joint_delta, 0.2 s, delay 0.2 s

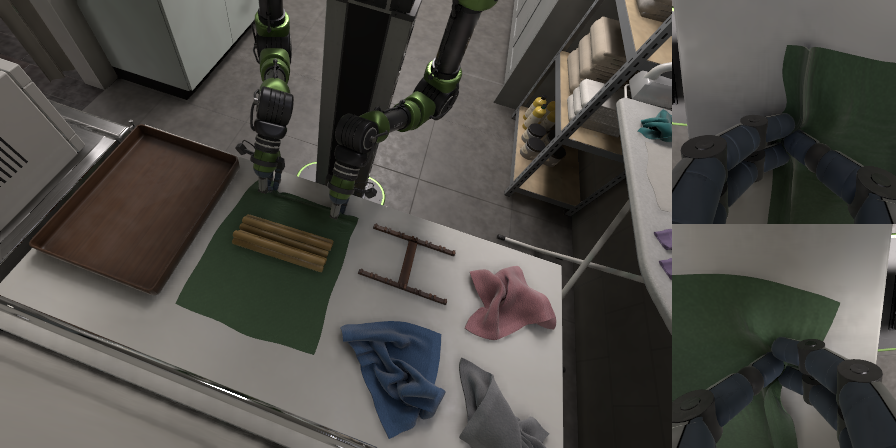R joints -25 -15 124 -16 -73 -155, 394 -103 867, -2 0 -100, -100 0 2, 0, tips 0 -9 145, 12 1 146, -12 2 147. L joints -27 -15 123 -17 -74 -153, 396 96 867, -2 0 -100, 100 0 -2, 0, tips 0 8 144, 12 -2 145, -12 -2 145. Torso joints 649. Base. Camera 864 177 1628, -48 -8 -87, -32 94 9

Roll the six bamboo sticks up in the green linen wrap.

R511526516515451476500t500527484i500481489m500478488 L507522519510454479501t500477488i500518490m500517490 B500500500
